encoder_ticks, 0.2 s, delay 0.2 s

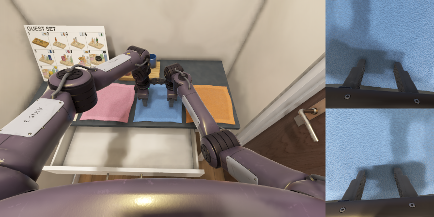R joints 35 -10 -15 52 -7 -89 -63, 599 -46 822, 0 0 -100, 100 -3 0, 50. L joints 73 2 -96 32 -71 -3 28, 603 93 823, 0 0 -100, -100 3 0, 50. Torso joints 790. Base. Head 0 57. Camera 127 0 1487, 54 0 -84, 0 -100 0
2451,1929,1877,2640,1968,1040,1330,50,2877,2076,951,2408,1237,2014,2364,50,790,0,0,2048,2049,2700

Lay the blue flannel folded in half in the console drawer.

2450,1929,1877,2641,1968,1040,1330,50,2878,2085,954,2424,1235,2008,2369,50,790,0,0,2048,2050,2700
